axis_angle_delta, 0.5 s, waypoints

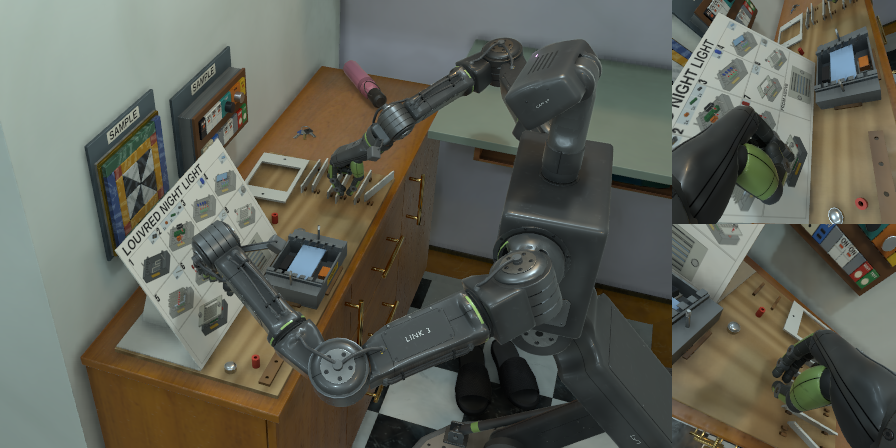R 476 -283 92, 0 0 -100, 100 -4 0, 3, tips 16 38 123, 23 55 124, 6 56 124, -10 40 65, -21 39 59. L 573 175 144, 0 0 -100, -46 89 0, 0, tips 21 -44 80, 18 -46 124, 6 -44 74, -10 -40 66, -23 -39 60. Base. Camera 60 1225 1181, 22 -76 -61, -96 -29 2

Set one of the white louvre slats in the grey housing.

right position: -1.2 -11.9 -2.6; rotation: 0.16 0.09 -0.98 0.5; gripper: 0.7; thumb: 0.0 -0.2 0.1; index: 0.0 0.3 0.1; middle: 0.0 0.2 0.1; ring: 0.0 0.0 0.1; little: 0.0 0.0 0.1
left position: 0.0 0.0 0.0; thumb: 0.1 -0.1 0.0; index: 0.0 -0.2 0.0; middle: 0.0 0.1 0.0; ring: 0.0 0.0 0.0; little: 0.0 0.0 0.0
base: 0.0 0.0 0.0
